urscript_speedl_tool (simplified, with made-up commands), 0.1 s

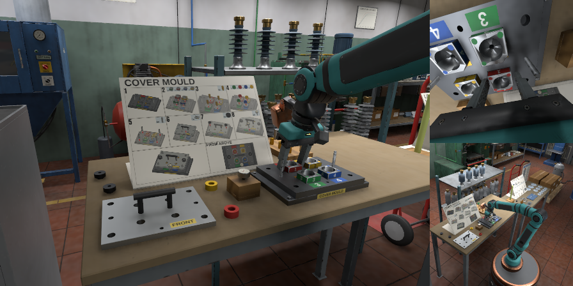R 211 268 679, -10 97 24, -92 0 -40, 55. Base. Camera 315, 0 30 95, 100 -1 0

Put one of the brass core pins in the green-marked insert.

speedl(in_tool([-0.013, -0.005, -0.033, 0.00, 0.00, 0.00]), a=5)
rq_move(114)
set_base([0.000, 0.000, 0.00])
